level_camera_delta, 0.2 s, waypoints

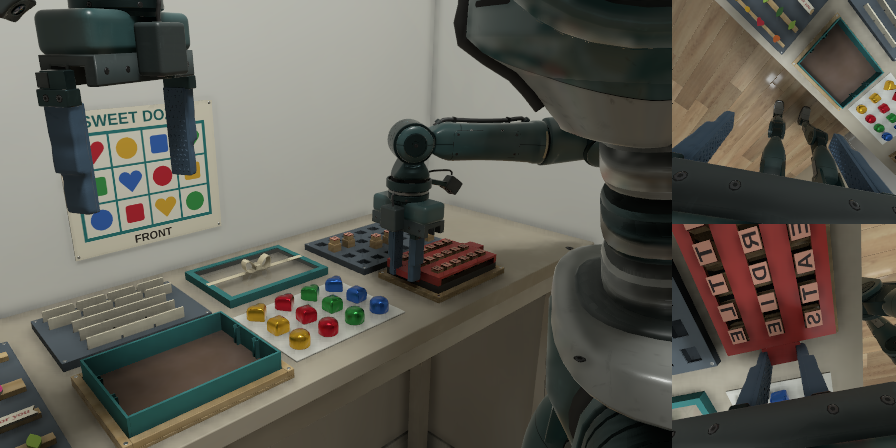R 107 360 841, -2 100 -1, 65 0 -76, 29. L -156 103 431, 0 100 0, 34 0 94, 110. Base. Camera 398, 0 32 95, 100 1 0

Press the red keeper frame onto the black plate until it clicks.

R500500500501500499473 L500500500 B500500500
